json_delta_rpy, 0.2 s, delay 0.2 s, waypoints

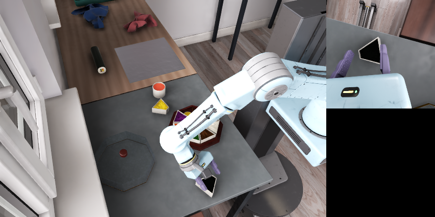R 110 -523 55, 63 31 -71, 44 -90 0, 67. Base. Camera 384 -785 865, -60 24 -76, 37 93 1

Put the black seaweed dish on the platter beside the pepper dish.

{"arm": {"position": {"x": 1.0, "y": 3.0, "z": -22.0}, "rotation": {"roll": -0.3, "pitch": 0.2, "yaw": 0.3}}, "base": {"forward": 0.5, "left": 0.0, "turn_left": 0.0}}
